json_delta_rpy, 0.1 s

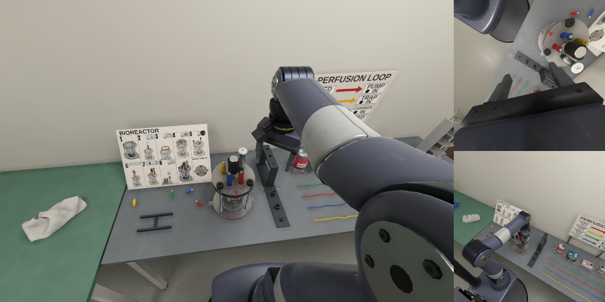R 361 -30 386, 0 0 -100, 63 77 0, 80. Base. Head -7 44. Camera 22 144 763, 72 -8 -69, -11 -99 0

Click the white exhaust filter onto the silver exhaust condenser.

{"done": true}
